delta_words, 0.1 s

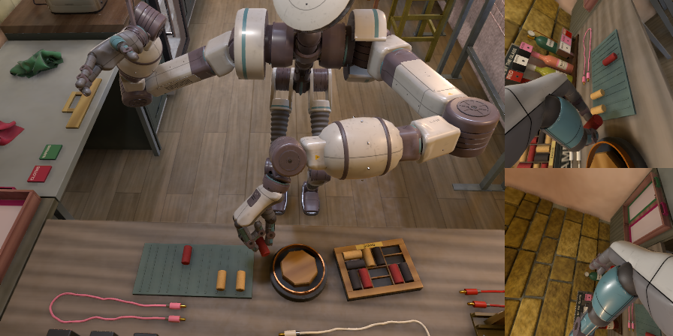R -369 526 724, 28 -15 -95, -89 32 -32, 119, tips 21 -14 152, 30 130 154, 6 130 155. L -15 866 435, 20 90 -38, 91 -3 41, 7, tips 22 -38 153, 24 -76 155, 9 -55 80. Base. Camera 981, -3 78 62, 100 4 0

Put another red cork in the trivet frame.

R right 0 tipaway 0 L right 43 up 3 near 6 tipaway 1 ccw 10 tipright 1 close 7t501490498i500509498m500500500 B500500500
